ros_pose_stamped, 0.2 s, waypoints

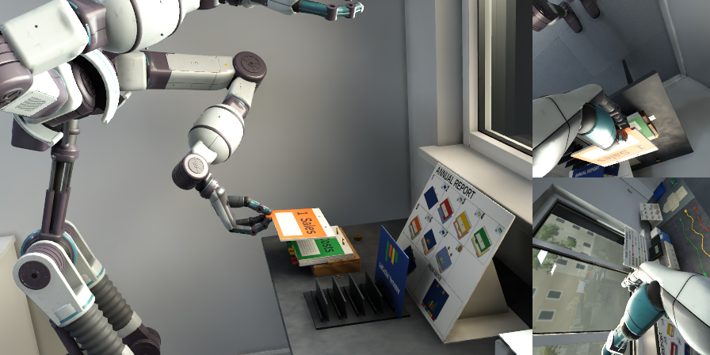R 626 -439 738, 95 30 -1, 27 -87 -41, 119, tips 21 -14 152, 30 130 154, 6 130 155. L 478 66 122, 98 -2 -18, 18 14 97, 0, tips 21 -48 153, 33 -63 154, 9 -67 154. Base. Camera 396 -1630 740, 5 96 -28, 99 -9 -10
right_pose: {position: {x: 0.6257, y: -0.4395, z: 0.7376}, orientation: {x: -0.709, y: 0.041, z: -0.658, w: 0.251}}
right_gripper: {position: 0.1190}
right_thumb: {thumb_x: 0.0213, thumb_y: -0.0136, thumb_z: 0.1519}
right_index: {index_x: 0.0299, index_y: 0.1296, index_z: 0.1536}
right_middle: {middle_x: 0.0058, middle_y: 0.1302, middle_z: 0.1545}
left_pose: {position: {x: 0.4780, y: 0.0662, z: 0.1224}, orientation: {x: 0.509, y: 0.576, z: 0.415, w: 0.487}}
left_gripper: {position: 0.0000}
left_thumb: {thumb_x: 0.0207, thumb_y: -0.0477, thumb_z: 0.1528}
left_index: {index_x: 0.0333, index_y: -0.0626, index_z: 0.1545}
left_middle: {middle_x: 0.0087, middle_y: -0.0670, middle_z: 0.1540}
base: {forward: 0.0000, left: 0.0000, turn_left: 0.000}

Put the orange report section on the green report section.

right_pose: {position: {x: 0.6254, y: -0.4404, z: 0.7376}, orientation: {x: -0.709, y: 0.041, z: -0.658, w: 0.250}}
right_thumb: {thumb_x: 0.0212, thumb_y: -0.0135, thumb_z: 0.1519}
left_pose: {position: {x: 0.4804, y: 0.0682, z: 0.1097}, orientation: {x: 0.515, y: 0.563, z: 0.410, w: 0.500}}
left_thumb: {thumb_x: 0.0247, thumb_y: -0.0729, thumb_z: 0.1427}
left_index: {index_x: 0.0305, index_y: -0.0518, index_z: 0.1500}
left_middle: {middle_x: 0.0076, middle_y: -0.0550, middle_z: 0.1480}
